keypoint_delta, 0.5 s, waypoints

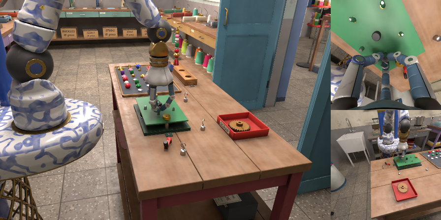R -16 381 807, 0 100 0, 58 0 -81, 9, tips 0 -13 145, 10 6 144, -12 6 145. Base. Camera 1300, 1 44 90, 100 -2 0

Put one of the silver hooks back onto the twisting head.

R500514500487500519514500481t500531477i467480467m537480464 B500500500
